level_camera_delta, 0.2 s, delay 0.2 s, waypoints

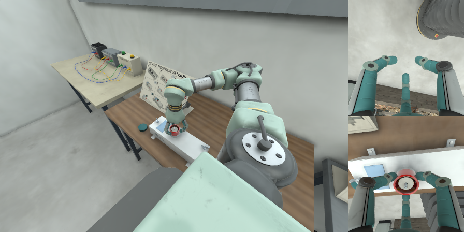R 5 488 378, 0 100 0, 24 0 -97, 49, tips 0 -31 146, 28 16 146, -30 17 146. L -451 438 -116, 0 100 0, 99 0 14, 45, tips 0 31 147, 26 -15 147, -26 -16 146. Base. Head -46 46. Camera 597, 0 72 70, 100 0 0

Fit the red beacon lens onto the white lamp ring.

R499503499500500500486t500502499i496499499m504499499 L500500500500499500499t500501500i500500500m501500500 B500500500
